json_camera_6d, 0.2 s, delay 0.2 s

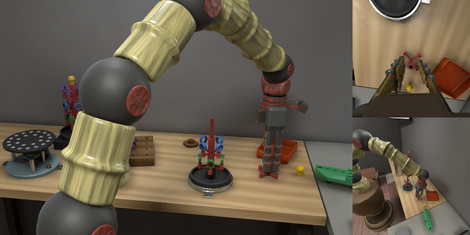R 267 125 1169, 1 92 38, -6 -38 92, 36. Base. Camera 606, 0 -92 -38
{"arm": {"position": [0.267, 0.125, 1.169], "rotation": [-0.998, 0.029, -0.056, -0.063, -0.379, 0.923], "gripper": 0.036}, "base": [0.000, 0.000, 0.000]}

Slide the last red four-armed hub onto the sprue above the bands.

{"arm": {"position": [0.267, 0.125, 1.169], "rotation": [-0.998, 0.029, -0.056, -0.063, -0.379, 0.923], "gripper": 0.009}, "base": [0.000, 0.000, 0.000]}
